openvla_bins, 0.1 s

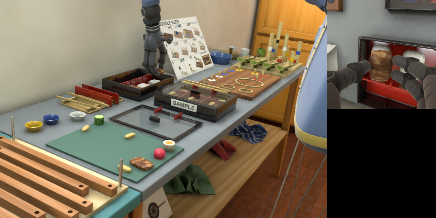R -27 -179 1680, 9 82 56, -49 53 -69, 39, tips 0 -32 176, 15 30 178, -15 30 178. Camera 520, 8 -93 -35

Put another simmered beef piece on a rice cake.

129 128 133 128 130 129 41 128 128 128 128 128 128 128 128 128
